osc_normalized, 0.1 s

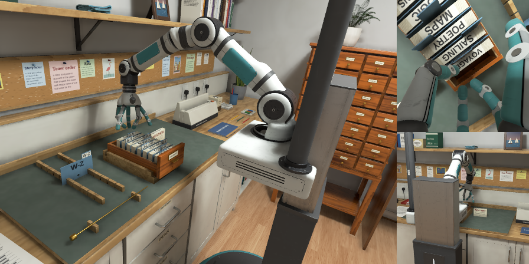R 665 88 965, -19 18 -96, 98 0 -19, 28, tips 0 -23 146, 97 -32 141, 12 18 145, -13 17 146, -97 -32 141. Base. Camera -106 855 1410, 44 -81 -39, -85 -51 10

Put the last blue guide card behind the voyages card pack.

[0.005, 0.139, 0.023, -0.029, -0.046, 0.007, 0.62, 0.000, 0.000, 0.000, 0.011, -0.003, -0.008, 0.000, 0.000, 0.000, 0.000, 0.000, 0.000, -0.015, -0.005, -0.011, 0.000, 0.000, 0.000]
